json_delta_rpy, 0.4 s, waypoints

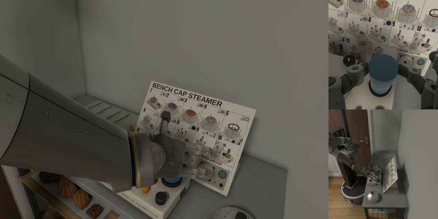R 580 -149 966, 70 46 -54, 57 -82 4, 49, tips 0 -37 175, 30 94 177, 0 35 177, -30 95 176. Base. Camera 282 -511 1342, 51 73 -45, 84 -54 7

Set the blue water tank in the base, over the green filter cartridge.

{"arm": {"position": {"x": 1.1, "y": 2.3, "z": -0.3}, "grip": 0.22, "thumb": {"thumb_x": 0.0, "thumb_y": 25.5, "thumb_z": -7.6}, "index": {"index_x": 0.0, "index_y": -0.1, "index_z": 0.1}, "middle": {"middle_x": 0.0, "middle_y": -36.1, "middle_z": -12.1}, "ring": {"ring_x": 0.0, "ring_y": -0.6, "ring_z": -0.1}}}
